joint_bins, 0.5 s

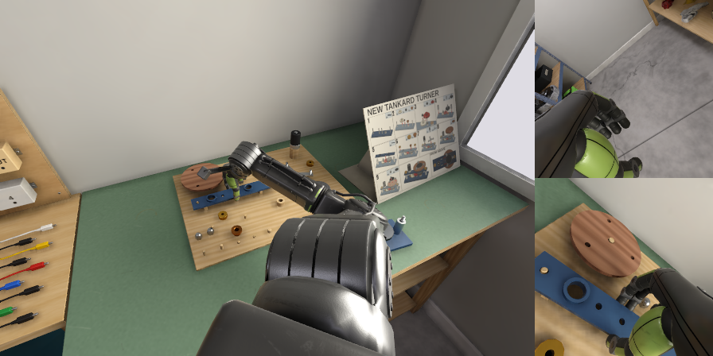R joints -19 50 31 101 31 -72 36, 355 -607 36, 0 -1 -100, 69 -72 1, 38, tips 15 20 124, 24 74 125, 6 74 125, -10 40 60, -21 40 54. L joints -47 58 93 132 68 -109 41, 222 532 284, 1 1 -100, -71 -71 -1, 41, tips 15 -19 124, 21 -75 125, 4 -75 125, -13 -75 121, -28 -76 109. Torso joints 466. Base. Head -70 40. Camera 49 -80 595, 26 -72 -64, -94 -34 0

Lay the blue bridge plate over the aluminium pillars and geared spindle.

109 130 166 146 145 109 115 63 128 128 128 128 128 128 128 128 128 128 129 126 127 129 126 128 128 128 128 128 128 128 107 128 128 128 128 128 128 128 128 128 128 128 128 128 128 128 128 128 128 128 128 128
